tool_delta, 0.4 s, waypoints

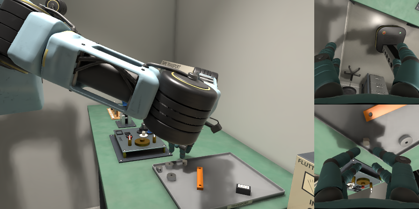R 76 319 674, -23 97 12, -49 0 -87, 22, tips 19 -19 131, 19 19 131, -19 19 131, -19 -19 131. L -405 100 1032, 0 100 0, 58 0 -81, 112, tips 19 66 131, 19 -66 131, -19 -66 131, -19 66 131. Base. Camera 373, 0 26 97, 100 -2 0

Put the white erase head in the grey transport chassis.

R505506520500500496501t500500500i500500500m500499500r500499499 L500500500500500500500 B500500500
